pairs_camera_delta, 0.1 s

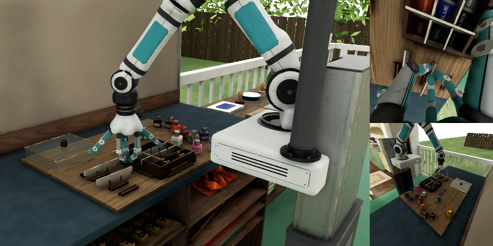R -186 109 1161, -2 94 34, 28 33 -90, 13, tips 0 -14 147, 114 -37 128, 8 12 147, -9 12 147, -111 -36 131. Base. Camera 560, 4 -95 -32

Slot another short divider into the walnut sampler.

position x=-15 y=+7 z=-23 rotation rx=+1.7 ry=-13.3 rz=-7.2 grip=+1 thumb thumb_x=+0 thumb_y=+1 thumb_z=-1 index index_x=-1 index_y=+0 index_z=+0 middle middle_x=+0 middle_y=+0 middle_z=+0 ring ring_x=+0 ring_y=+0 ring_z=+0 little little_x=-2 little_y=-1 little_z=-1 | base forward=+0 left=+0 turn_left=+0.0
